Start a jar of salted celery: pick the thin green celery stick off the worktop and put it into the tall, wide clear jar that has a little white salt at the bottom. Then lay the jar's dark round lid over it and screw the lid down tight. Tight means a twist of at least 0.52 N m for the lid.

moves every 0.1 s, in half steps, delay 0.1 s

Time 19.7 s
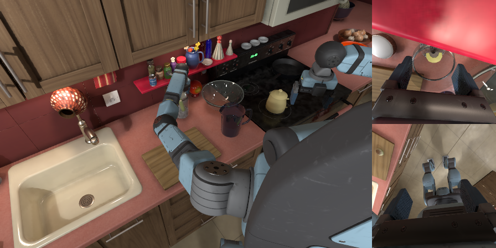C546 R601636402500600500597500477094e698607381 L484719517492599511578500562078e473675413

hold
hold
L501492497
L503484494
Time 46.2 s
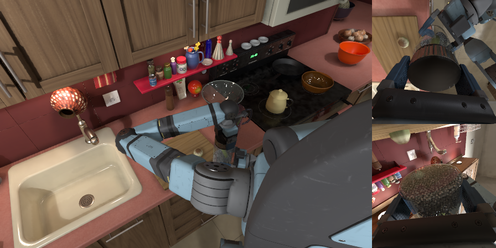C546 R534728412403500523477500403091e662728345 L536698412500600500535500406085e440671391

L499492498500534500500
L502492499500530500500
L502494499500530500500
L502494499500532500500
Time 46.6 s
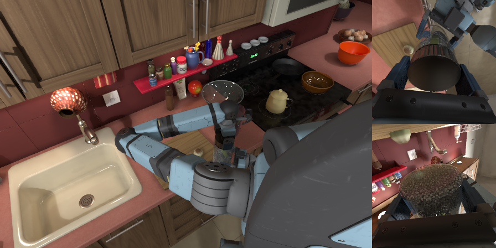C546 R534727412403500524476501403091e662728345 L536697412500600500510500401085e440670391

R499500498 L499492498500534500500
L499492498500534500500
L502494499499526498500
R500500500500500500500 L500494500500500500500
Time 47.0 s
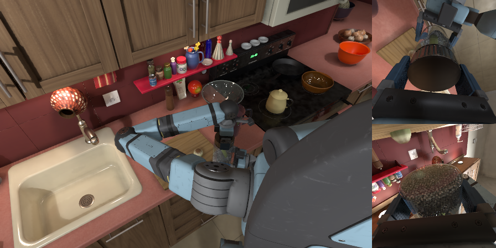C546 R534727412403500525475500403091e662728345 L535697412500600500488500401085e439669391

hold
L500494500
hold
hold
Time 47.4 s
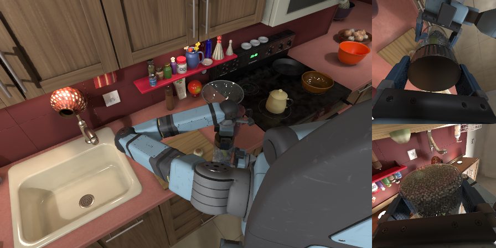C546 R534727412403500524476501403091e661728345 L535697412500600500490500401085e439669391

hold
hold
L500494500500496500500
hold
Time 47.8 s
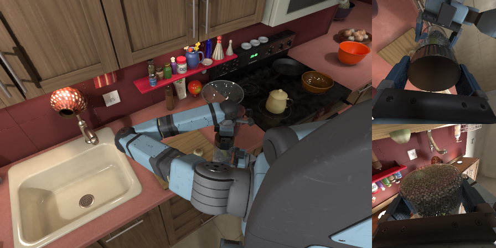C546 R534727412403500524476500403091e661728345 L535697412500600500490500401085e439669391

hold
L502494499500502500500
L502496499500508500500
L501496497500512500500
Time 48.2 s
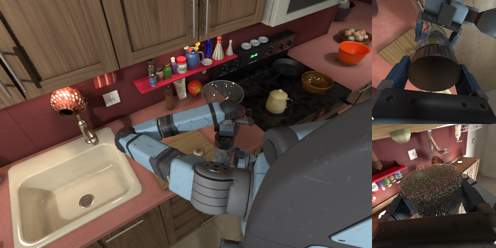C546 R534727412403500524476500403091e661728345 L535697412500600500488500401085e439669391

L501494497500512500500
L501494497500510500500
hold
hold
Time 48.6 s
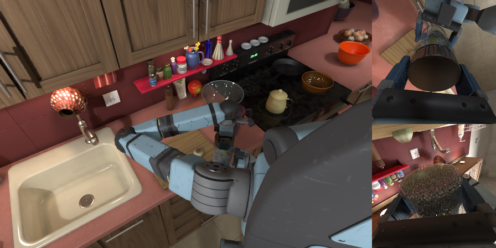C546 R534727413404500527473501404091e662728344 L535697412500600501485501401085e439669391

hold
hold
hold
hold
